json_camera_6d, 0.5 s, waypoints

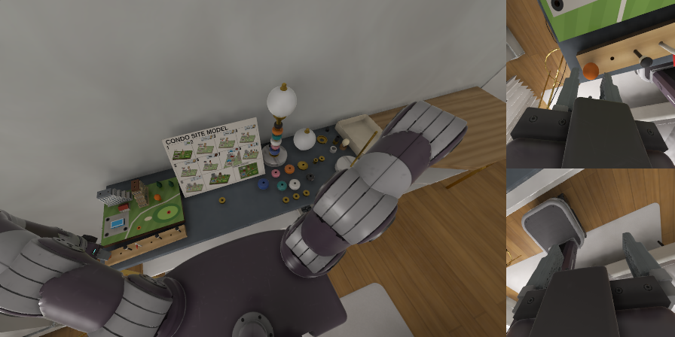R 299 200 743, 0 55 84, 100 -7 4, 94. L -574 328 732, -1 55 83, 99 13 -7, 35. Base. Camera 868, 0 -56 -83
{"right": {"position": [0.299, 0.200, 0.743], "rotation": [-0.086, -0.833, 0.547, 0.996, -0.075, 0.043], "gripper": 0.094}, "left": {"position": [-0.574, 0.328, 0.732], "rotation": [0.143, -0.825, 0.547, 0.990, 0.126, -0.069], "gripper": 0.035}, "base": [0.000, 0.000, 0.000]}

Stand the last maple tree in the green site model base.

{"right": {"position": [0.299, 0.200, 0.743], "rotation": [-0.086, -0.832, 0.547, 0.996, -0.075, 0.043], "gripper": 0.094}, "left": {"position": [-0.574, 0.344, 0.756], "rotation": [0.143, -0.825, 0.548, 0.990, 0.126, -0.068], "gripper": 0.035}, "base": [0.000, 0.000, 0.000]}
